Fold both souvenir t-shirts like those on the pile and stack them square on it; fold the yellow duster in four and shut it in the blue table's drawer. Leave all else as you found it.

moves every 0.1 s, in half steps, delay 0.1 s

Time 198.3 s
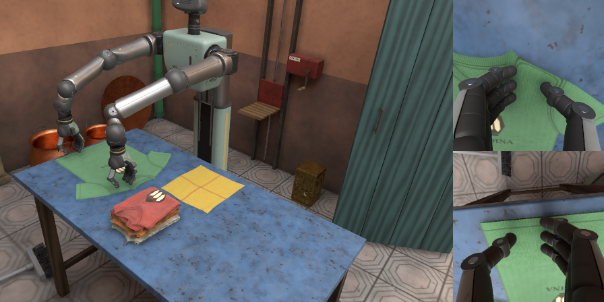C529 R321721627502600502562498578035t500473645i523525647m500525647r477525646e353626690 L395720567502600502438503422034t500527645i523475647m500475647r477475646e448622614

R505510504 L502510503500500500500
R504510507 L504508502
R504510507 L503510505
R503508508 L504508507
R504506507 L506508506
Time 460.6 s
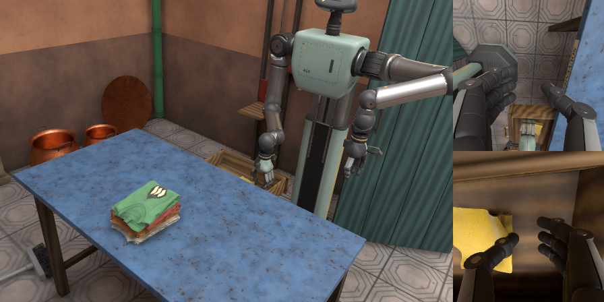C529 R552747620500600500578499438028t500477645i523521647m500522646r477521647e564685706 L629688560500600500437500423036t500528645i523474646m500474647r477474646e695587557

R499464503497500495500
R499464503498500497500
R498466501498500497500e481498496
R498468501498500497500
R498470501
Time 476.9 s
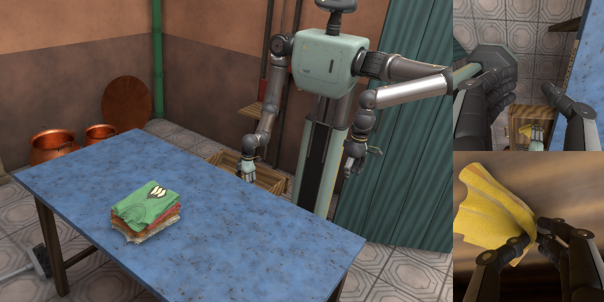C529 R531751623497600503569504427000t500494643i523521646m500512647r477521647e561685703 L629688560500600500437500423036t500528645i523474646m500474647r477474646e695587557

R498476504499500498500
R497472507
R495470511497498499500
R492466513497496499500
R489464517497496499500
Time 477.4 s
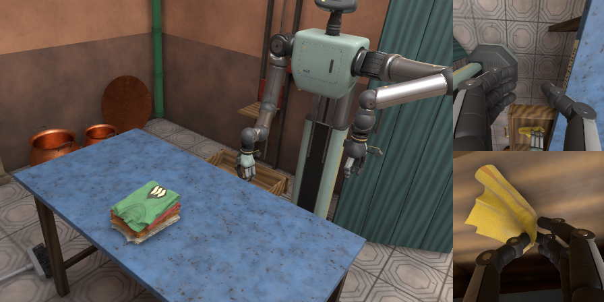C529 R529744624498600501569502428000t500494643i523521646m500512647r477521647e559685705 L629688560500600500437500423036t500528645i523474646m500474647r477474646e695587557

R486462519
R484460520497498499500e478498514
R483458521497496499500
R484460523497496499500
R482460524498496501500
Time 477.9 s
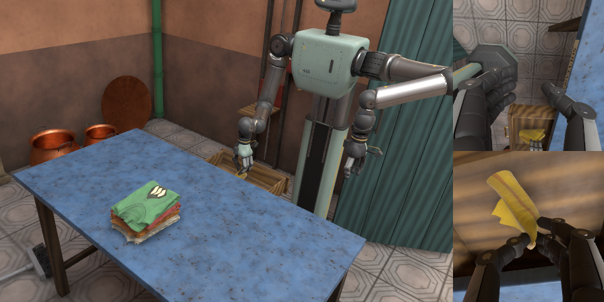C529 R525733628498600498572500430000t500494643i523521646m500512647r477521647e554685710 L629688560500600500437500423036t500528645i523474646m500474647r477474646e695587557

R482460524497498502500
R483462521495498503500
R480462520495498503500
R478462521495498503500
R478464524495498503500
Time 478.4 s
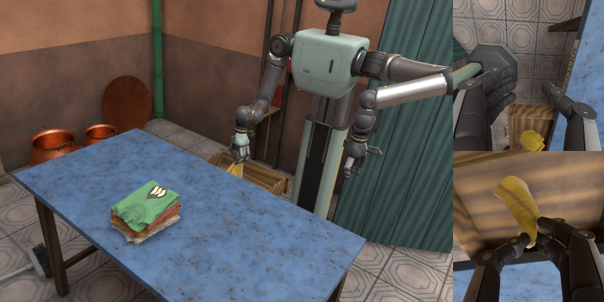C529 R520723634496600494573499432000t500494642i523521646m500512647r477521647e551684716 L629688560500600500437500423036t500528645i523474646m500474647r477474646e696587557

R478466524496498505500
R478466521496498505500
R478468521495500503500
R479470523495500503500e490496514
R478472521498498504500
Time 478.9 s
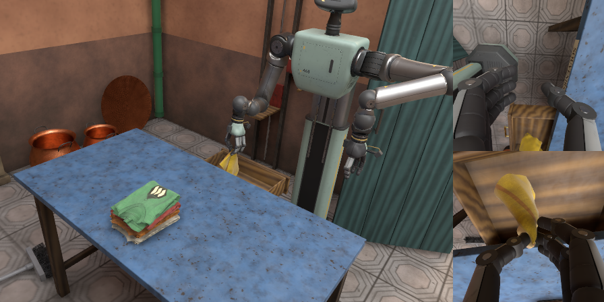C529 R513714639492599490574499433000t500494642i523521646m500512647r477521647e549683721 L629688560500600500437500423036t500528645i523474646m500474647r477474646e696587557

R479474519498498504500
R480476518497500502500
R485480517497500502500
R488482515
R492490510
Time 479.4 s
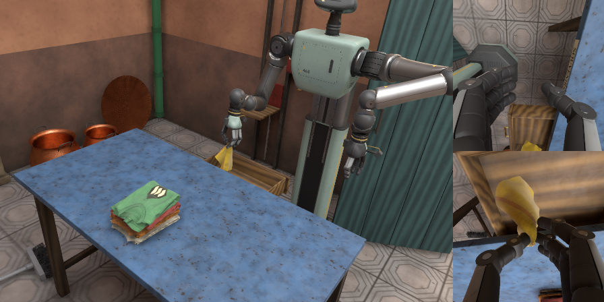C529 R508708644490599487575499433000t500494642i523521646m500512647r477521647e548682724 L629688560500600500437500423036t500528645i523474646m500474647r477474646e696587557

hold
hold
hold
R501498502498500501500
hold
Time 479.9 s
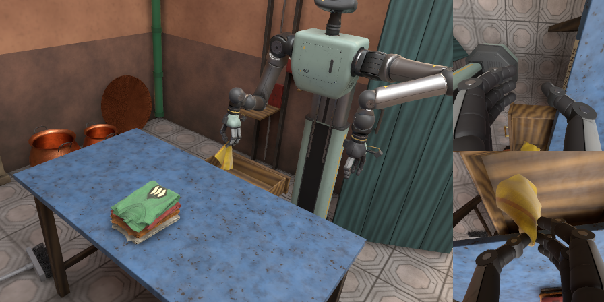C529 R507707644490599487575499433000t500494642i523521646m500512647r477521647e548682724 L629688560500600500437500423036t500528645i523474646m500474647r477474646e696587557

hold
hold
hold
hold
hold
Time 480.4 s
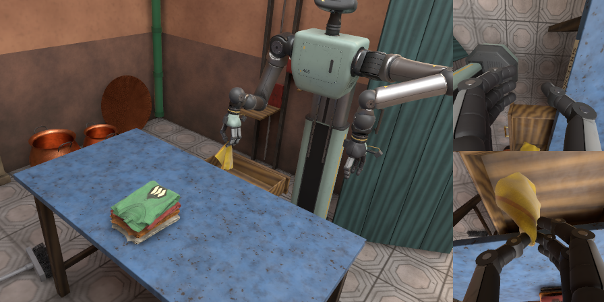C529 R508707644489598486575499433000t500494642i523521646m500512647r477521647e548682725 L629688560500600500437500423036t500528645i523474646m500474647r477474646e696587557

hold
hold
hold
hold
hold
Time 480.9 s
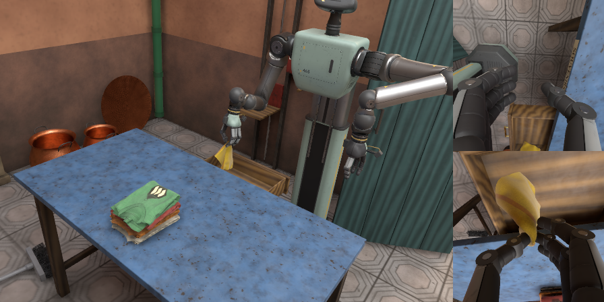C529 R508707644489598486575499433000t500494642i523521646m500512647r477521647e548682725 L629688560500600500437500423036t500528645i523474646m500474647r477474646e696587557

hold
hold
hold
hold
hold
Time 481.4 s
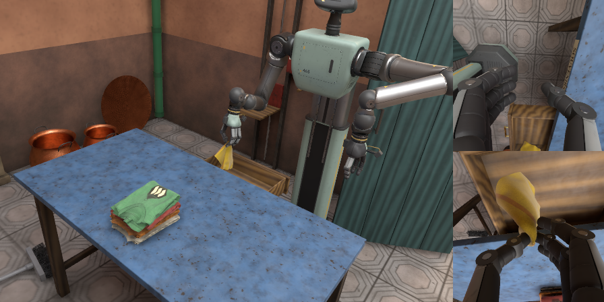C529 R508707644489598486575499433000t500494642i523521646m500512647r477521647e548682725 L629688560500600500437500423036t500528645i523474646m500474647r477474646e696587557

hold
hold
R497492507498498501500
R495484511
R493478512497500502500
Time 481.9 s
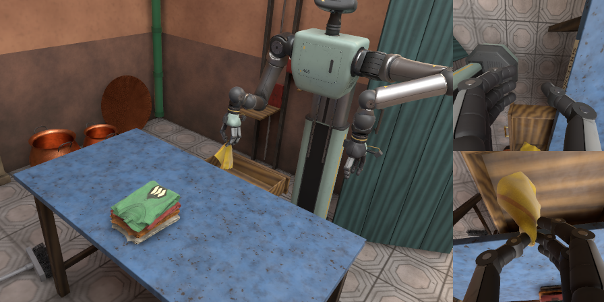C529 R507706645489598485575499434000t500494642i523521646m500512647r477521647e548682725 L629688560500600500437500423036t500528645i523474646m500474647r477474646e696587557

R492476513496500505500
R491476515
R489474517497500502500
R487474516495500503500
R486476519496498505500
